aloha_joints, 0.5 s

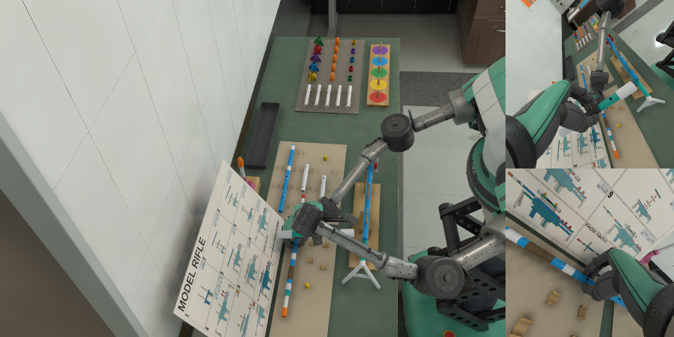R joints 82 -7 -98 43 -135 58 -106, 652 72 791, 3 -2 -100, 99 -11 3, 11, tips 15 31 124, 24 57 126, 7 57 125, -10 43 56, -22 42 51. L joints 88 37 -49 63 100 -102 -60, 574 216 1076, 0 1 -100, -1 100 1, 11, tips 15 -31 124, 23 -58 125, 6 -57 126, -9 -40 61, -20 -38 57. Torso joints 239. Base. Camera 540 981 2188, 15 -66 -74, -99 -9 -12
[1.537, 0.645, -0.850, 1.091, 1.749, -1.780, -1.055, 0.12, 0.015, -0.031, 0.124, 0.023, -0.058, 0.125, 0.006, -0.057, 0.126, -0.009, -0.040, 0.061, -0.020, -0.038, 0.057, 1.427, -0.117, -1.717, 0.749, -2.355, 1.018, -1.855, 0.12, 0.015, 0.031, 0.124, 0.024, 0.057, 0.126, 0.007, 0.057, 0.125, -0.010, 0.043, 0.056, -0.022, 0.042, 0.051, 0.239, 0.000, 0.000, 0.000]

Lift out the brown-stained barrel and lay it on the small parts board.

[1.537, 0.645, -0.850, 1.091, 1.749, -1.780, -1.055, 0.00, 0.016, -0.042, 0.121, 0.023, -0.054, 0.124, 0.006, -0.051, 0.123, -0.010, -0.040, 0.060, -0.020, -0.038, 0.056, 1.419, -0.129, -1.710, 0.717, -2.340, 1.003, -1.874, 0.00, 0.016, 0.045, 0.120, 0.022, 0.050, 0.123, 0.006, 0.050, 0.122, -0.011, 0.042, 0.056, -0.021, 0.042, 0.051, 0.239, 0.000, 0.000, 0.000]
